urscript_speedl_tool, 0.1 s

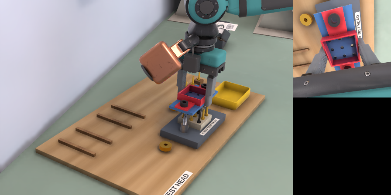R 133 476 930, 0 100 -1, 85 0 -52, 58. Camera 575, 2 46 89, 100 -5 0

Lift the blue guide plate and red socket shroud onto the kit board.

speedl(in_tool([-0.075, -0.196, 0.007, 0.00, 0.00, 0.00]), a=5)
rq_move(143)
